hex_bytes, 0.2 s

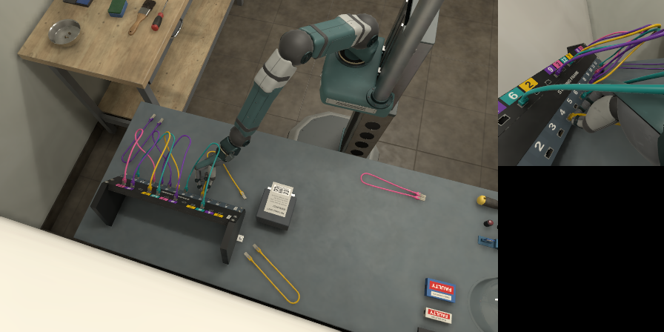R -225 1178 393, -12 57 -81, -98 7 20, 0, tips 15 39 124, 17 55 125, 6 44 63. Base. Camera 2090, -5 93 38, 100 5 0

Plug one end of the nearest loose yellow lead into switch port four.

7FB8087DE800800800FF4800800800800800800800800800800800804
